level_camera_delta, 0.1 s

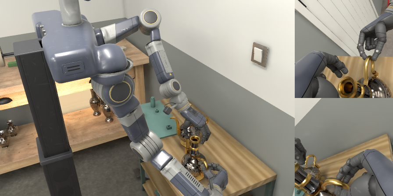R 197 840 896, -36 26 90, 93 0 37, 11, tips 15 34 124, 24 59 125, 6 61 125, -10 40 64, -21 39 58. L 159 760 992, 0 100 0, -90 0 44, 53, tips 15 -13 124, 23 -80 125, 6 -81 125, -10 -40 66, -21 -39 59. Base. Camera 969, -3 49 87, 100 6 0

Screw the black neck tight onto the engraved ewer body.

R500500500500500500498t500502500i500499500m500500500r500500500l500501499 L500500500500446499500t500500500i500500500m500500500r500500500l500500500 B500500500
